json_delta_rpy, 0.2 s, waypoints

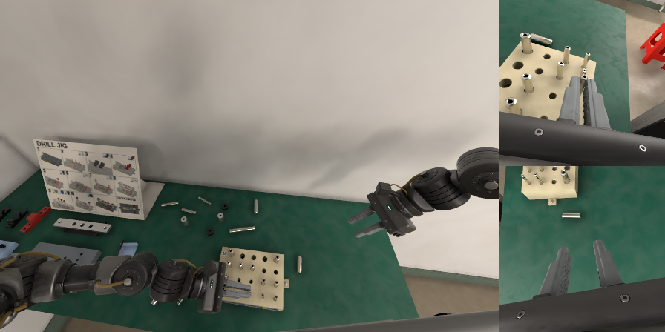R 350 -330 210, 0 57 -82, 100 0 0, 30. L 239 -4 99, -11 -89 -44, -99 12 1, 7. Base. Camera 130 -6 726, 68 -5 -73, -8 -100 0

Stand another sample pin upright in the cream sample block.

{"left": {"position": {"x": 0.1, "y": -0.1, "z": -6.1}, "grip": 0.00}, "base": {"forward": 0.1, "left": 0.0, "turn_left": 0.0}}
